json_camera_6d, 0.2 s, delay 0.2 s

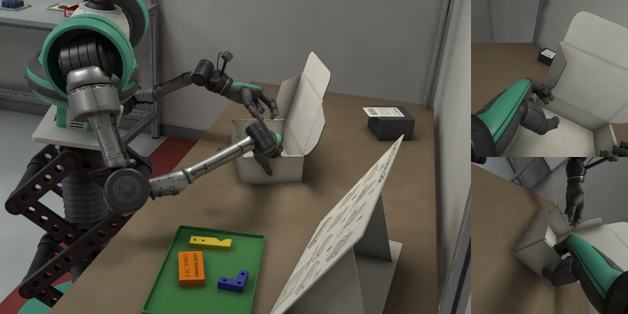R 88 31 1544, 28 71 64, -12 -64 76, 6, tips 15 35 124, 21 55 123, 5 57 123, -10 42 60, -22 40 57. L 89 -119 1685, 51 81 -27, -74 26 -63, 35, tips 15 -22 124, 24 -73 126, 6 -72 125, -10 -40 67, -21 -39 60. Base. Camera 748, 4 -90 -44
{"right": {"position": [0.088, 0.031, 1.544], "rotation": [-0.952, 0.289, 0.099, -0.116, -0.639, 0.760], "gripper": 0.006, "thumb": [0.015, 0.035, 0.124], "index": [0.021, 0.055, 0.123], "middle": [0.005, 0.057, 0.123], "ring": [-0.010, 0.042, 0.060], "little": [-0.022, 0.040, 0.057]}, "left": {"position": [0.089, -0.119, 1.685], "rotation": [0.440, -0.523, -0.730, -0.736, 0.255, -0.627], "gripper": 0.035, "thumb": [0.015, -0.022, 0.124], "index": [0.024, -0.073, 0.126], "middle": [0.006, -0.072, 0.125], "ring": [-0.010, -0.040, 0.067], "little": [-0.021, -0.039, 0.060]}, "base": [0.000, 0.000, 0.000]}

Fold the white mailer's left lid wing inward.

{"right": {"position": [0.086, 0.048, 1.554], "rotation": [-0.961, 0.266, 0.081, -0.112, -0.637, 0.762], "gripper": 0.000, "thumb": [0.017, 0.045, 0.121], "index": [0.021, 0.052, 0.122], "middle": [0.004, 0.056, 0.123], "ring": [-0.010, 0.041, 0.063], "little": [-0.021, 0.040, 0.057]}, "left": {"position": [0.063, -0.147, 1.722], "rotation": [0.272, -0.484, -0.832, -0.928, 0.097, -0.360], "gripper": 0.036, "thumb": [0.015, -0.022, 0.124], "index": [0.024, -0.073, 0.126], "middle": [0.007, -0.072, 0.125], "ring": [-0.010, -0.040, 0.066], "little": [-0.021, -0.039, 0.059]}, "base": [0.000, 0.000, 0.000]}
